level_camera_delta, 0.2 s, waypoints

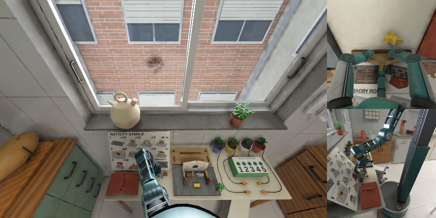R -61 905 318, 0 100 10, -87 -5 49, 40, tips 0 -29 152, 24 14 152, -25 15 152. Base. Head 25 43. Camera 949, 0 68 73, 100 0 0

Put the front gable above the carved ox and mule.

R500507500500500500493t500504500i496498500m504498500 B500500500
